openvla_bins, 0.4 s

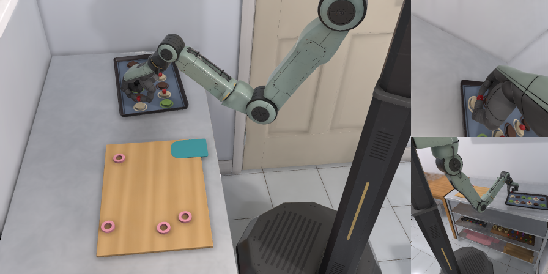R -233 -129 1576, -2 74 67, -92 -28 27, 4, tips 22 38 129, 24 70 131, 8 52 85, -13 49 76. Base. Camera 1796, 0 -75 -67

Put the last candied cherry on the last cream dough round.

127 127 140 128 128 128 4 128 128 128 128 128 128 128 128 128 128 128 128 128 128 128
